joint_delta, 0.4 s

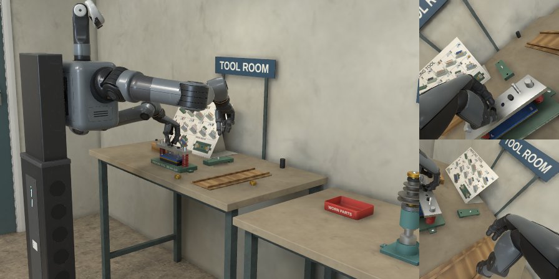R joints 43 79 -47 122 66 -53 29, 574 -210 1015, 1 0 -100, 88 47 1, 58, tips 16 9 124, 27 84 125, 6 84 125, -13 40 67. L joints 21 34 -43 120 7 -86 57, 530 101 918, 3 2 -100, -100 -1 -3, 12, tips 17 -31 124, 25 -60 124, 6 -58 124, -13 -42 57. Torso joints 685. Base. Camera -763 -1735 1393, 63 75 -20, 77 -64 1

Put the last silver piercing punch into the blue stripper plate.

R500500500500500500500501t500500500i500500500m500501500r500500500 L500500501501501499499507t500502500i501496500m500495500r500502509 B500500500
